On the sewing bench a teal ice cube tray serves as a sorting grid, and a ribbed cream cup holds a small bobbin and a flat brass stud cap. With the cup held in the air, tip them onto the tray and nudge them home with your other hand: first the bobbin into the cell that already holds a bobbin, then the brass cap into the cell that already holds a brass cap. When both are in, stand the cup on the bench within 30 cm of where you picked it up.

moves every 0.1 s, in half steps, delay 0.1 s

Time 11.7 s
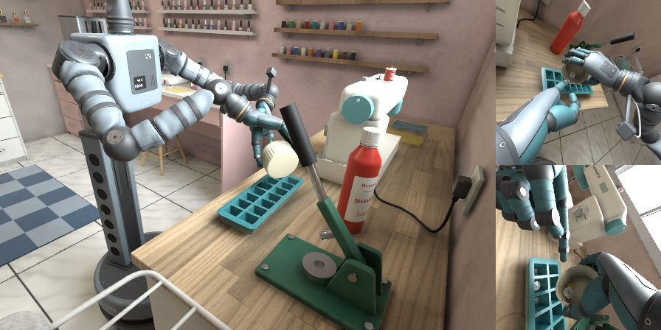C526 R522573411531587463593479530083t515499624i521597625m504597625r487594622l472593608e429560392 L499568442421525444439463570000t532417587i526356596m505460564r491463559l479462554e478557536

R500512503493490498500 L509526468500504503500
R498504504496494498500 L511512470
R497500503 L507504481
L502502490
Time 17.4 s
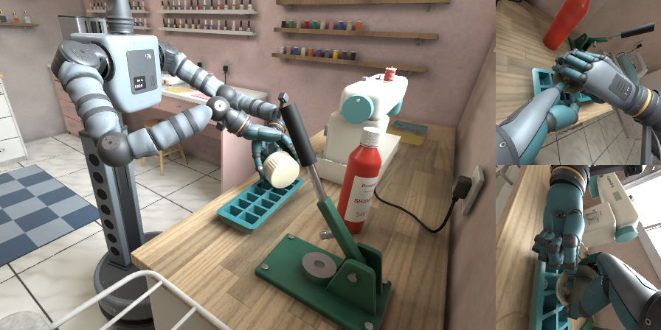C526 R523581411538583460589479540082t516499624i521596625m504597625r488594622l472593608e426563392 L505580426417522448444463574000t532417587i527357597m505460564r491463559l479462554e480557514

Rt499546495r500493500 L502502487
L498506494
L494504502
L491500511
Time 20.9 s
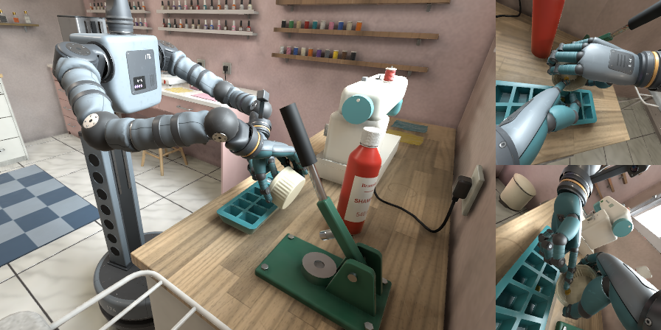C526 R522579383538592493563480575082t515499624i522596625m504596625r488594621l472593608e427548382 L500581394435547440424460551000t532417587i526357597m505460564r491463559l479462554e479550496

R496496495 L508504488e492478467
L504500499
R495498504498500501500 L498498507
L495494512i501499499
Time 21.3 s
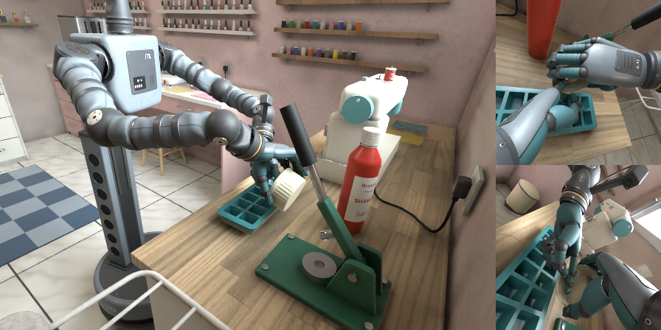C526 R522578382537593494561480577082t515499624i522596625m504596625r488594621l472593608e429546383 L501582391435547440424460551000t532417587i526357597m505460564r491463559l479462554e478547490

R498498504 L492494512e508492509
L492494509
L494494505
hold
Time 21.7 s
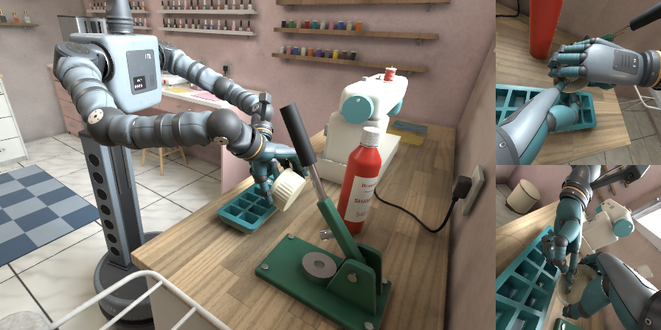C526 R522579382537593494561481577082t515499624i522596625m504596625r488594621l472593608e429546383 L501581392436547440423460550000t532417587i527356596m505460564r491463559l479462554e480546493

hold
hold
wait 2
L497498505
R494496505t503546495i498473501 L495496507
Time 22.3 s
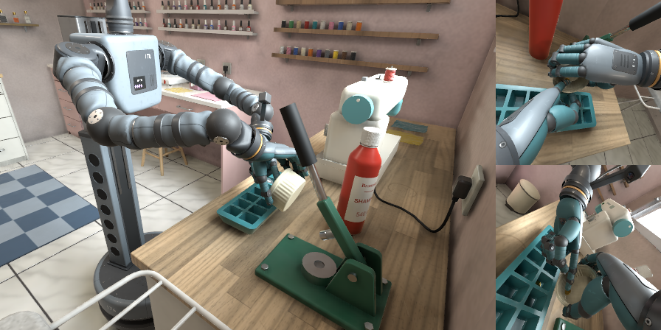C526 R522579382537593494561481577082t515499624i522596625m504596625r488594621l472593608e429546383 L501581392436547440424460550000t532417587i527356596m505460564r491463559l479462554e480546493

hold
L497498505
hold
R498498504
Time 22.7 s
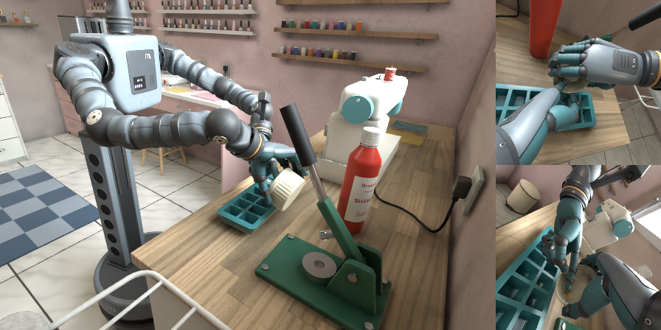C526 R522578382537593494561481577083t517499624i520597625m504596625r488594621l472593608e429546383 L500581392436547440424460550000t532417587i527356596m505460564r491463559l479462554e480546494

L497498505
R497498505499500496500t500546495r500493501 L494498508
R494498505498500494500 L486498512
R491502505492500491500 L478500517
R492502507491500487500 L470500521
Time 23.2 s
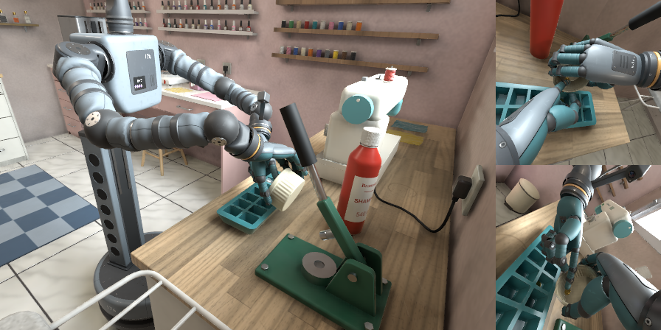C526 R521579382539592493561480577083t517499624i520597625m504596625r487594622l472593608e428547382 L499581393436547440424460550000t532417587i527356596m505460564r491463559l479462554e480546496

R491506508490500485500 L466502525
R489504509488500484500 L467502526
R489504509488500484500t499546494i500472500r501494500 L472506522
R491506508488500484500 L479510516500500500500
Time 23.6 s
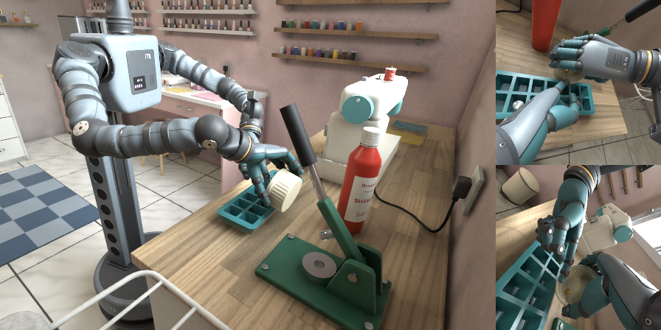C526 R520580383549586486558479579083t517499624i520597625m504596625r487594622l472593608e421552380 L493581398436547440423460550000t532417587i527356596m505460564r491463559l479462554e482548504

R491506508490500485500 L486514512
R491504505490500485500 L491516508
R492502507491498487500e482508497 L495512504
R492502507492500488500 L497506503
